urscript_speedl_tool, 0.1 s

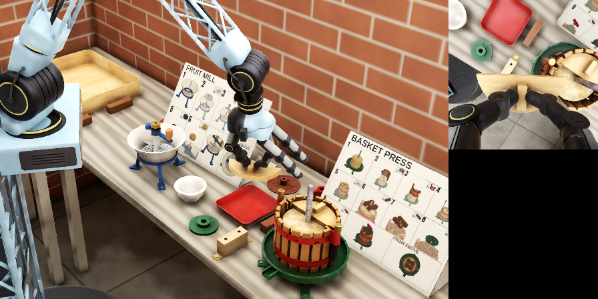R 75 902 1387, 7 99 16, 94 -1 -33, 7, tips 0 -18 175, 30 126 156, 0 13 177, -30 126 155. Base. Camera 1218, 0 53 85, 100 0 0

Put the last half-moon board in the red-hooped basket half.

speedl(in_tool([-0.079, 0.176, 0.041, -0.06, -0.05, 0.70]), a=5)
rq_move(255)
set_thumb([0.000, 0.000, 0.000])
set_index([0.000, 0.000, 0.000])
set_middle([0.000, 0.000, 0.000])
set_ring([0.000, 0.000, 0.000])
set_base([0.000, 0.000, 0.00])
